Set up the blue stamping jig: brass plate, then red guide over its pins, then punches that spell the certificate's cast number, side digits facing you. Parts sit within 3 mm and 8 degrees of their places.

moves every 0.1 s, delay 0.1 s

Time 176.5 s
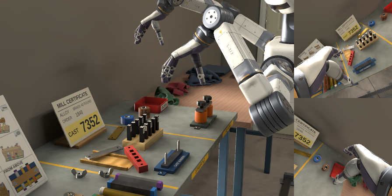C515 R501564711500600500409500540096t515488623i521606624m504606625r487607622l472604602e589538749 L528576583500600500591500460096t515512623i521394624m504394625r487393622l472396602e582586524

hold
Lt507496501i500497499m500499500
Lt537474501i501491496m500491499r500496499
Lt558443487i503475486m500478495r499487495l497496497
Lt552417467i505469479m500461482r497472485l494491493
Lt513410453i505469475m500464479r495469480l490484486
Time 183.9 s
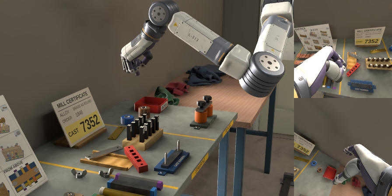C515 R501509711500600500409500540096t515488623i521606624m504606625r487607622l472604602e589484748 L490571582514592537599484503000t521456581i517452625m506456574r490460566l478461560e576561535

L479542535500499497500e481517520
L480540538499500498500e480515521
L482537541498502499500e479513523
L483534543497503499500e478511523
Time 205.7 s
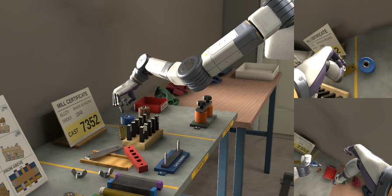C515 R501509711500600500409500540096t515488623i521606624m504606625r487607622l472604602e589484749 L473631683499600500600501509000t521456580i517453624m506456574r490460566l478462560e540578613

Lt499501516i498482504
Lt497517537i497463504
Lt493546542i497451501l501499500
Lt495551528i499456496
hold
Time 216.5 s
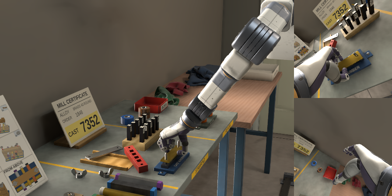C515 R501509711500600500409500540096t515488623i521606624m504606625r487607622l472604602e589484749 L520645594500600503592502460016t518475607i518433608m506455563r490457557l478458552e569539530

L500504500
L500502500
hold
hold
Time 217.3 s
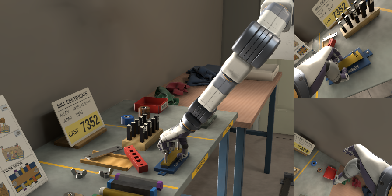C515 R501509711500600500409500540096t515488623i521606624m504606625r487607622l472604602e589484749 L520647594500600503592502460017t518476607i518432608m506455563r490457557l478458552e569541530

Lt497508501i499491499m500501503r500501502l500500501
Lt499506499m500500506r500502504
Lt500503499i499496499m500502507r500501503l501503504
Lt501500499i499499500m500500506r500503504l501501503
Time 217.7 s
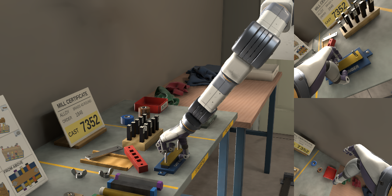C515 R501509711500600500409500540096t515488623i521606624m504606625r487607622l472604602e589484749 L520647594500600503592502460027t516482607i517424608m506456568r490459560l478459553e569541530

L500498500t500499500m500500505r500501505l501502505
L500496500m500499504
L500490500r500499503l500501504
L500482500r500500502l500500502
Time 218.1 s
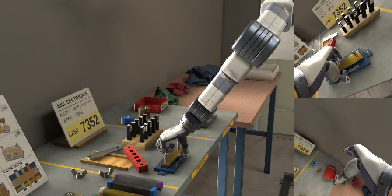C515 R501509711500600500409500540096t515488623i521606624m504606625r487607622l472604602e589484749 L520646594500600503592502460026t516482607i517424608m506456573r490460564l479461558e569540530

L500479500
L500482500r500500501
L500489500
hold
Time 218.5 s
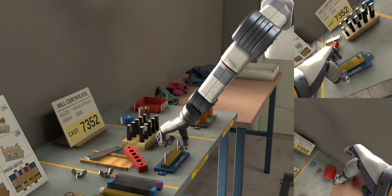C515 R501509711500600500409500540096t515488623i521606624m504606625r487607622l472604602e589484749 L520639594500600503592502460026t516482607i516424608m506456574r490460566l478461559e569534529

L500499500
hold
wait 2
Lt501502504i500497506m500500505
Lt502509512i501488514m499495522
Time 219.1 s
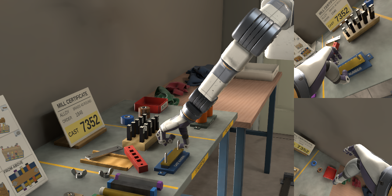C515 R501509711500600500409500540096t515488623i521606624m504606625r487607622l472604602e589484749 L520638594500600503592502460027t516482607i516423609m506456575r490460566l478461559e569532529

Lt502520516i502477516m499472544
Lt497525513i504475510m500449545
Lt498521506i505486504m501448529
Li505496500m502461508
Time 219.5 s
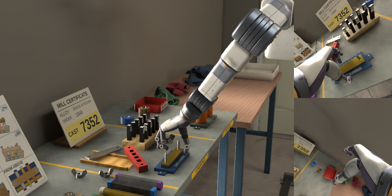C515 R501509711500600500409500540096t515488623i521606624m504606625r487607622l472604602e589484749 L520638594500600503592502460079t516504624i519397625m505422623r490460566l478461559e569532529

Lt499505499i504498500m501481500
hold
hold
L493498499501497500500t500487501i500514501m500512500
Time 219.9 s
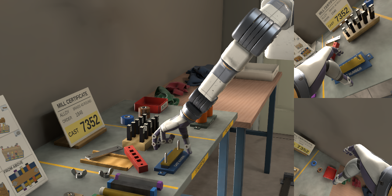C515 R501509711500600500409500540096t515488623i521606624m504606625r487607622l472604602e589484749 L520638594500600503592502460096t515512623i524394624m506394625r490460566l478461559e569532529

L485496498501494500500t500484501i500515501m500512500
L477493497501488500500i500514501m500512500
L474492497501482499500t500489500i500511500m500512500
L473491497502479499500t500487500i500512500m500512500
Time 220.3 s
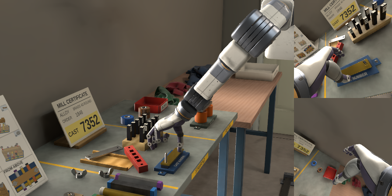C515 R501509711500600500409500540096t515488623i521606624m504606625r487607622l472604602e589484749 L512636593499600505597502475070t515495624i524411626m506408625r490460566l478461559e568534530

L472492497502479499500t500486500i500510500m500512500
L472492497502479499500t500495500i500505500m500508500
L472492497502479499500t500496500m500503500r500500499
L472494497502479499500i500504500m500504500r499500500
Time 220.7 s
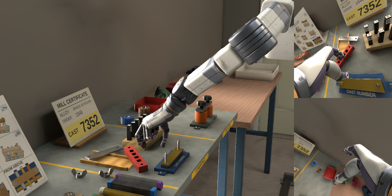C515 R501509711500600500409500540096t515488623i521606624m504606625r487607622l472604602e589484749 L501632592499600508600500505049t515485624i524421626m506420625r490460566l478461559e567540531

L471496497501479499500t500496499m500503499
L473502497501480500500t501488498i499508499m500507498r500499498l501500498e490523512
L475507497501482500500t500497500i500502500m500502500r501500500l501500500
L484513498501488500500t501492499i500505499m500505499r500500498l500500499
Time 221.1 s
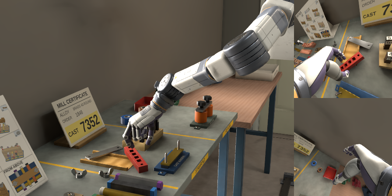C515 R501509711500600500409500540096t515488623i521606624m504606625r487607622l472604602e589484749 L491632591498600510596499529036t515477623i523427625m506425624r490460565l479461558e564547534

L493515499t500506501i501497500m500499501r500500501l500500501
L499510499l500500501
L501504500500500500500
Lr500500501
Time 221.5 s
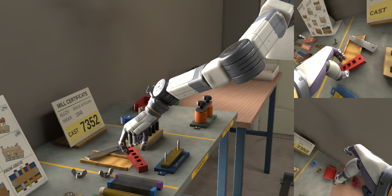C515 R501509711500600500409500540096t515488623i521606624m504606625r487607622l472604602e589484749 L488637590498599510593499536040t515480624i524425625m506425625r490460565l479461559e563553538

hold
hold
L500505500
L500510499
L501515500
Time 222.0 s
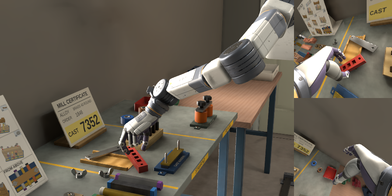C515 R501509711500600500409500540096t515488623i521606624m504606625r487607622l472604602e589484749 L488638590498599510593498537042t515482624i524425625m506425625r490460566l479461560e563554538

L500516500
L500514500
L500510500
hold
